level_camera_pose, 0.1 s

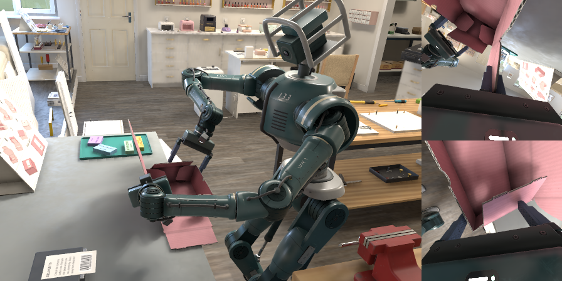R -61 604 1172, -42 88 -22, -87 -46 -19, 110. L -161 554 956, -21 25 95, -92 27 -28, 3. Base. Camera 688, 2 39 92, 100 -5 0
R485651543458588478413454481110 L460638489479525595408527472003 B500500500

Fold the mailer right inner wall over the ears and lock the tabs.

R479653540466593484410463478110 L460639490480525595408528473000
